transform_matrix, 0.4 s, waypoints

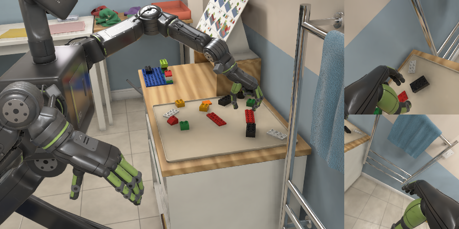R 241 -441 242, 0 0 -100, 100 0 0, 96, tips 15 -12 123, 21 106 124, 4 106 125, -13 107 122, -28 104 102. L 611 168 90, -1 1 -100, -98 20 1, 46, tips 15 -16 124, 23 -77 125, 7 -77 125, -10 -40 66, -21 -39 59. Base. Camera 391 -976 679, -3 88 -47, 100 0 -6
right matrix: 0.000 1.000 -0.002 0.241 1.000 0.000 -0.001 -0.441 -0.001 -0.002 -1.000 0.242; gripper: 0.096; thumb: 0.015 -0.012 0.123; index: 0.021 0.106 0.124; middle: 0.004 0.106 0.125; ring: -0.013 0.107 0.122; little: -0.028 0.104 0.102
left matrix: -0.203 -0.979 -0.010 0.611 -0.979 0.203 0.005 0.168 -0.003 0.011 -1.000 0.090; gripper: 0.046; thumb: 0.015 -0.016 0.124; index: 0.023 -0.077 0.125; middle: 0.007 -0.077 0.125; ring: -0.010 -0.040 0.066; little: -0.021 -0.039 0.059
base: 0.000 0.000 0.000

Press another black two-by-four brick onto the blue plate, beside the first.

right matrix: 0.000 1.000 -0.001 0.242 1.000 0.000 -0.001 -0.441 -0.001 -0.001 -1.000 0.242
left matrix: -0.216 -0.976 0.000 0.635 -0.976 0.216 0.006 0.130 -0.006 0.001 -1.000 0.051; gripper: 0.047; thumb: 0.015 -0.015 0.125
